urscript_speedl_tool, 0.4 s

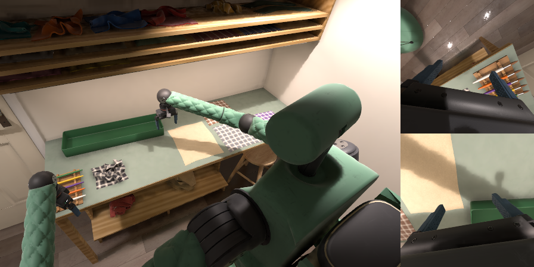R -172 895 1047, 0 100 0, -85 0 -52, 110. L -551 921 485, 4 100 4, -92 2 38, 110. Base. Camera 1045, 3 68 74, 100 -4 0

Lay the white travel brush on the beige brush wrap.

speedl(in_tool([0.000, 0.000, 0.000, 0.00, 0.00, 0.00]), a=5) # right
rq_move(0) # right
speedl(in_tool([-0.042, 0.103, 0.032, 0.01, 0.04, 0.63]), a=5) # left
rq_move(0) # left
set_base([0.000, 0.000, 0.000])
